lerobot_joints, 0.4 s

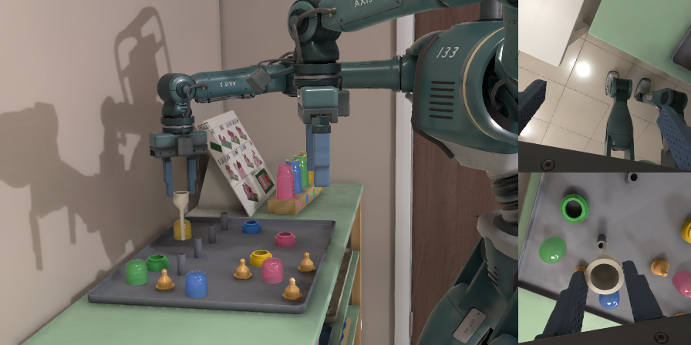R joints 90 15 -93 50 -88 87 -80, 614 -138 185, 1 0 -100, -90 -43 -1, 36. L joints -31 123 39 121 116 -79 48, 367 274 294, 0 0 -100, 0 -100 0, 110. Torso joints 388. Base. Camera 452 1205 468, 0 -98 -19, -100 1 -3
{"right_j1.pos": 90.3, "right_j2.pos": 15.4, "right_j3.pos": -93.1, "right_j4.pos": 50.2, "right_j5.pos": -88.3, "right_j6.pos": 87.3, "right_j7.pos": -80.4, "right_grip.pos": 33, "left_j1.pos": -30.5, "left_j2.pos": 123.2, "left_j3.pos": 39.2, "left_j4.pos": 121.2, "left_j5.pos": 116.3, "left_j6.pos": -79.0, "left_j7.pos": 48.1, "left_grip.pos": 100, "t1.pos": 387.9, "forward.pos": 0.0, "left.pos": 0.0, "turn_left.pos": 0.0}

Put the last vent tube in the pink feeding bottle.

{"right_j1.pos": 94.0, "right_j2.pos": 32.1, "right_j3.pos": -94.7, "right_j4.pos": 66.5, "right_j5.pos": -85.9, "right_j6.pos": 88.8, "right_j7.pos": -81.0, "right_grip.pos": 30, "left_j1.pos": -30.4, "left_j2.pos": 123.2, "left_j3.pos": 39.2, "left_j4.pos": 121.1, "left_j5.pos": 116.4, "left_j6.pos": -79.1, "left_j7.pos": 48.0, "left_grip.pos": 100, "t1.pos": 387.1, "forward.pos": -0.1, "left.pos": -0.2, "turn_left.pos": 0.0}
